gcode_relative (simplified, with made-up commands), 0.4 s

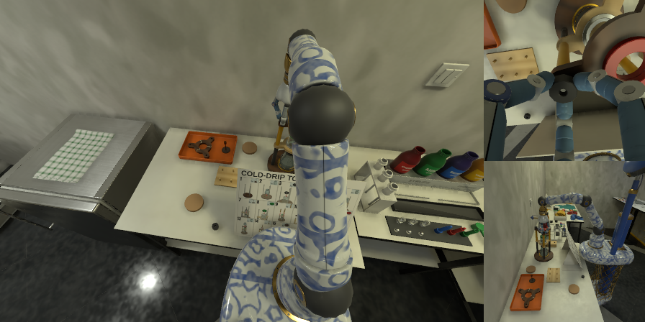R 573 79 319, 0 1 -100, -62 -78 -1, 21, tips 0 -19 146, 15 10 145, -16 9 146. Base. Head 8 53. Camera 14 161 774, 59 8 -80, 14 -99 0

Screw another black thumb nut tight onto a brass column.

G91 G1 X0.5 Y0.1 Z0.0 A0.0 B0.4 C-34.6 S6.7
M100 (index) 1.1 -0.5 0.6
